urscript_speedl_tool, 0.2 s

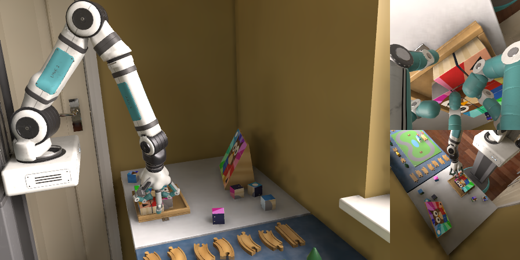R -170 573 1170, -9 95 31, -24 -32 92, 51, tips 0 -47 146, 26 -8 108, 16 21 146, -16 22 146, -25 -8 108. Base. Camera 631, -2 27 96, 100 6 0

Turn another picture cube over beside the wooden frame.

speedl(in_tool([0.001, 0.030, -0.016, 0.00, 0.00, 0.00]), a=5)
rq_move(173)
set_thumb([0.000, 0.000, 0.000])
set_index([0.000, 0.000, 0.000])
set_middle([0.000, 0.000, 0.000])
set_ring([0.000, 0.000, 0.000])
set_little([0.000, 0.000, 0.000])
set_base([0.000, 0.000, 0.00])
